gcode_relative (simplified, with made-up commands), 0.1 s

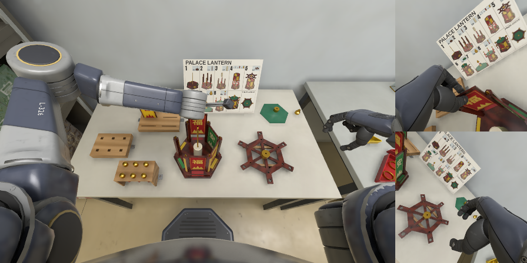R 348 -431 333, 0 1 -100, 97 26 1, 52, tips 15 13 124, 24 80 125, 7 80 125, -10 41 66, -21 39 59. L 502 -1 254, 7 -1 -100, -100 -5 -7, 0, tips 15 -39 124, 16 -53 126, 6 -45 65, -10 -42 58, -22 -41 52. Base. Head 0 57. Camera 103 -2 752, 54 0 -84, 0 -100 0

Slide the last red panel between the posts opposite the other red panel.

T1 G91 G1 X0.0 Y0.0 Z0.0 A0.0 B0.0 C0.0 S52.3
T2 G91 G1 X-0.3 Y-0.4 Z-14.4
